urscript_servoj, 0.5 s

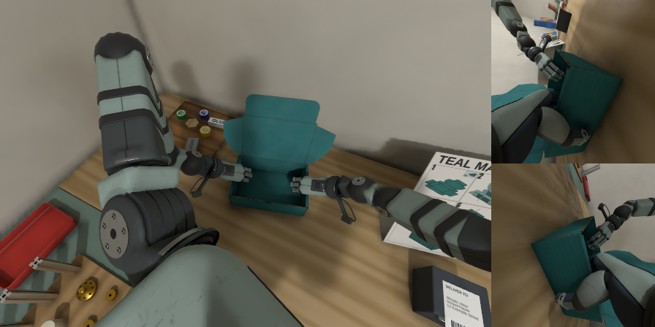R joints 98 1 43 80 -7 -23 -123, 460 129 33, 28 32 -90, -59 80 10, 35, tips 13 15 105, 18 63 106, 4 63 106, -11 64 103. L joints 132 53 -36 134 -52 12 -139, 340 315 34, 40 14 -91, -57 81 -12, 35, tips 13 -16 105, 17 -63 105, 3 -63 105, -10 -64 102. Torso joints 725. Base. Head 44 56. Camera 105 52 646, 40 39 -83, 70 -72 0
servoj([1.7124, 0.0165, 0.7433, 1.4006, -0.1251, -0.4021, -2.1517]) # right
rq_move(144) # right
set_thumb([0.013, 0.015, 0.105]) # right
set_index([0.018, 0.063, 0.106]) # right
set_middle([0.004, 0.063, 0.106]) # right
set_ring([-0.011, 0.064, 0.103]) # right
servoj([2.3021, 0.9311, -0.6343, 2.3389, -0.9016, 0.2111, -2.4208]) # left
rq_move(145) # left
set_thumb([0.013, -0.016, 0.105]) # left
set_index([0.017, -0.063, 0.105]) # left
set_middle([0.003, -0.063, 0.105]) # left
set_ring([-0.010, -0.064, 0.102]) # left
set_torso([0.725])
set_base([0.000, 0.000, 0.0000])
set_head([0.7725, 0.9725])

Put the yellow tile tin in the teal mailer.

servoj([1.8532, 0.0417, 0.8241, 1.4443, 0.0017, -0.5096, -1.9886]) # right
rq_move(121) # right
set_thumb([0.012, 0.013, 0.105]) # right
set_index([0.018, 0.066, 0.106]) # right
set_middle([0.003, 0.066, 0.105]) # right
set_ring([-0.010, 0.067, 0.102]) # right
servoj([2.5205, 0.6557, -0.8041, 2.4159, -0.8751, 0.0630, -2.1145]) # left
rq_move(116) # left
set_thumb([0.012, -0.011, 0.105]) # left
set_index([0.017, -0.067, 0.105]) # left
set_middle([0.003, -0.068, 0.105]) # left
set_ring([-0.010, -0.069, 0.102]) # left
set_torso([0.726])
set_head([0.7710, 0.9731])
